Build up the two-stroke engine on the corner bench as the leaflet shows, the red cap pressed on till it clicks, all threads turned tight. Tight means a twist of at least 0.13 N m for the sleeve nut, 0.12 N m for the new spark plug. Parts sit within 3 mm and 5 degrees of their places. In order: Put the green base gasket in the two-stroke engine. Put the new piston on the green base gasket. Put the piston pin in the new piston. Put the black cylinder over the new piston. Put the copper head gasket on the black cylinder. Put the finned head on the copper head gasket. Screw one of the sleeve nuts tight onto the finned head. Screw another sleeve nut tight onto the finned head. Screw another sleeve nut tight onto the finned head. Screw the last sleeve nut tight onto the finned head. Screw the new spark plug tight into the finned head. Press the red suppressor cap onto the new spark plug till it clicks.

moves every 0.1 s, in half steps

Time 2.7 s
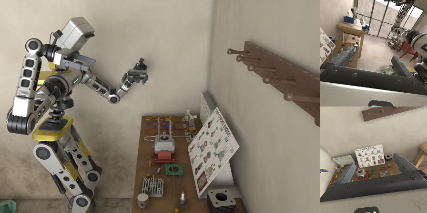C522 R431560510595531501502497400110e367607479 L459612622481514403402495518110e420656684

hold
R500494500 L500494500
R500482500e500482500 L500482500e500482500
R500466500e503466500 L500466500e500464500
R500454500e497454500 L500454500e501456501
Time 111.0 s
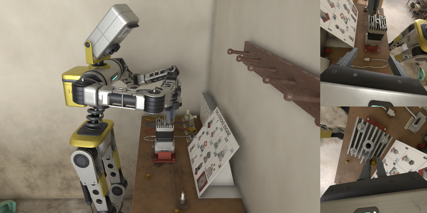C522 R512650568500600500583500556016e492594499 L513642624487564424401500516090e454630683

R499500496500612500500
R499500496499612501500
R497500494499612501500
R497500494500612500500
R497500494500614500500
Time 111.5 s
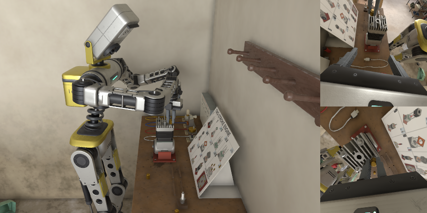C522 R512650568500600500590500456016e491595499 L513642624487564424401499516090e454630683

R496500496499614501500
R496500496499612501500
R496500496500612500500
R496500496499612501500
R496500496499612501500
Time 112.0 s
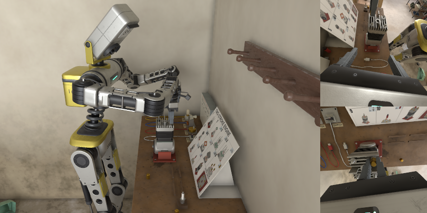C522 R513650568500600500507500400016e491596499 L513642624487564424401499516090e454630683

R496500496500612500500
R496500496501612501500e497518497
R497500497501612501500
R497500497500612503500
R497500497499612501500
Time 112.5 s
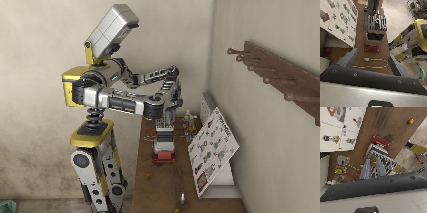C522 R512650568500600500417500444016e491600499 L513642624487564424401500516090e454630683

R497500497500602500500
R497500497500562500500
hold
hold
R500500500500500500500
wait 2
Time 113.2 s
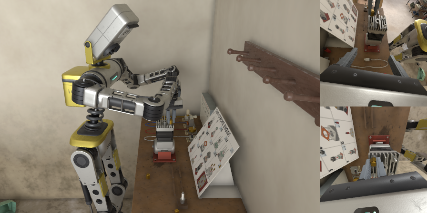C522 R512650568500600500402501478016e491601499 L513642624487564424401500516090e454630683

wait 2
R499500499500500500510
R500500500500500500509
R500500500
hold
R499500499500480500500
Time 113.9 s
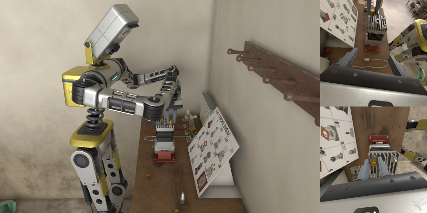C522 R512650568500600500402500478025e491601499 L513642624487564424401500516090e454630683

R499500499499434501500
R499500499499396501500
R499500499500384500500
R499500499500382500500
R500500500500382500500
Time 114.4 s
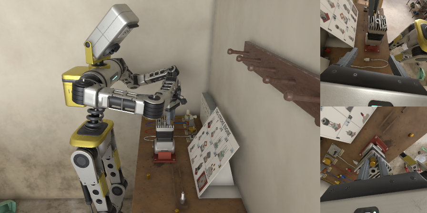C522 R512650568500600500456500410025e491599499 L513642624487564424401500516090e454630683

R501500501500382500500
R500500500500382500500
R500500500501382501500
R500500500500382500500
R500500500500382500500
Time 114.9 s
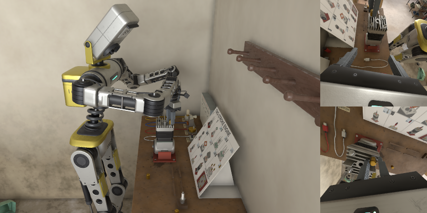C522 R512650568500600500562500421025e491596499 L513642624487564424401500516090e454630683

R500500500500382500500
R500500500500382500500
R500500500500382500500
R500500500500382500500
R500498500500382500500
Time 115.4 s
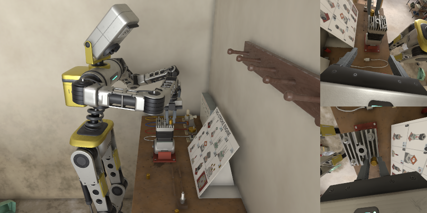C522 R512650568500600500598500522025e491594499 L513642624487564424401500516090e454630683

R500498500500382500500
R500500500500382500500
R500502500499398501500
R500500500499428501500
R500500500500458500500
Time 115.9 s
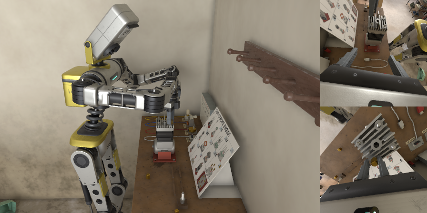C522 R512650568500600500538500593025e492593499 L513642624487564424401500516090e454630683

R500500500
R500500500500496500475
hold
hold
hold
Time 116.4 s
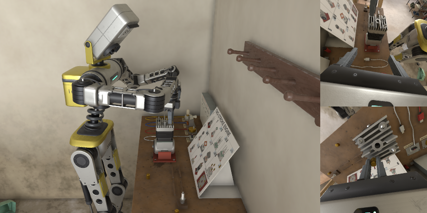C522 R512650568500600500530500595016e492593499 L513642624487564424401500516090e454630683

R499500496500522500500
R499500496500566500500
R499500496500600500500
R499500496500610500500
R499500496500612500500
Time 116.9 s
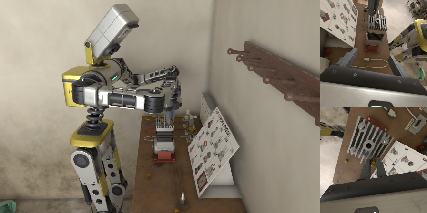C522 R512650569500600500581500559016e492594499 L513642624487564424401500516090e454630683

R499500496500612500500
R497500494500612500500
R497500494500612500500
R497500494500612500500
R497500494500614500500
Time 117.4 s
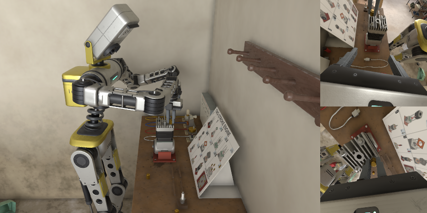C522 R512650569500600500592500460016e491595499 L513642624487564424401499516090e454630683

R496500496499614501500
R496500496499612501500
R496500496499612501500
R496500496500612500500
R496500496500612500500
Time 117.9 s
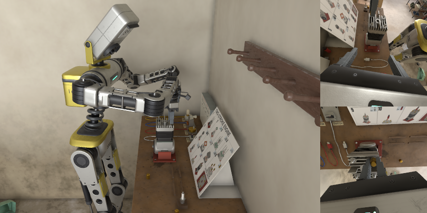C522 R513650568500600500510500401016e491597499 L513642624487564424401499516090e454630683

R496500496500612503500
R496500496500612503500
R496500496500612500500
R497500497499612501500
R497500497499612501500
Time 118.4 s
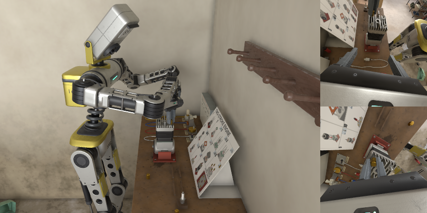C522 R512650568500600500419500441016e491599499 L513642624487564424401500516090e454630683

R497500497500590500500
R497500497500548500500
hold
hold
R500500500500500500500
hold
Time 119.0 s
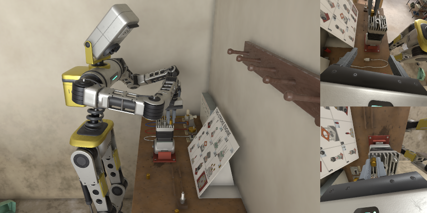C522 R512650568500600500402501479016e491600499 L513642624487564424401500516090e454630683

hold
hold
R499500499500500500510
R499500499500500500509
hold
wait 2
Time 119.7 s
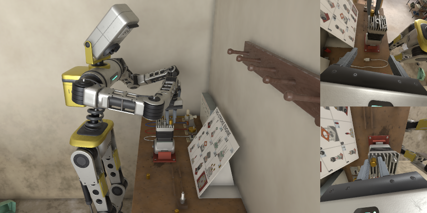C522 R512650568500600500402500478025e491600499 L513642624487564424401500516090e454630683

R500500500500466500500
R499500499500416500500
R499500499499390501500
R500500500499384501500
R500500500500382500500
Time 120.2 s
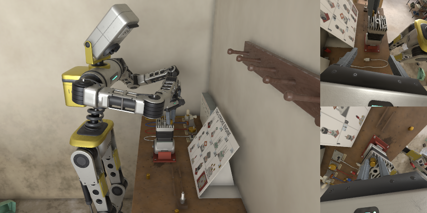C522 R512650568500600500442500418025e491598499 L513642624487564424401500516090e454630683

R500500500500382500500
R500500500500382500500
R500500500501382501500
R500498500500382500500
R500498500500382500500
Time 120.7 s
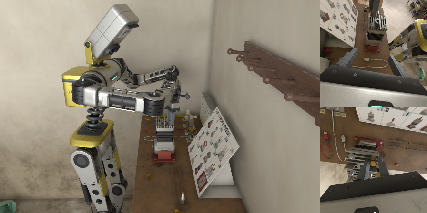C522 R512650568500600500549500413025e491596499 L513642624487564424401500516090e454630683

R500500500500382500500
R500502500500382500500
R500500500500382500500
R500500500500382500500
R500500500500382500500
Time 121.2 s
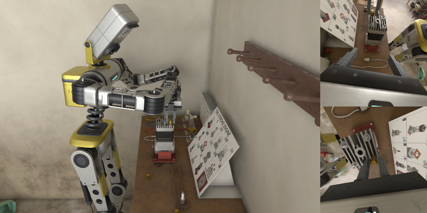C522 R512650568500600500600500506025e491594499 L513642624487564424401500516090e454630683

R500500500500382500500
R500500500500382500500
R500500500499382501500
R500500500499406501500
R500500500500438500500
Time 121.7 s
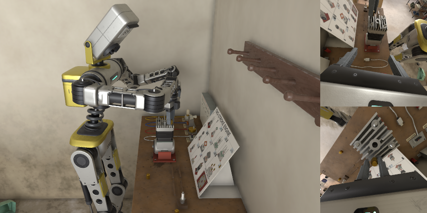C522 R512650568500600499544500590025e492593499 L513642624487564424401500516090e454630683

R500500500500468500500
R500500500500488500475
hold
hold
hold
R499500496499502501500
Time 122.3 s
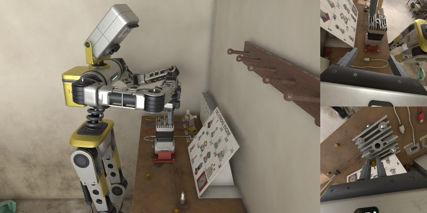C522 R512650568501600500530500595016e492593499 L513642624487564424401500516090e454630683

R499500496499534501500
R499500496500580500500
R499500496500606500500
R499500496500612500500
R499500496500612500500
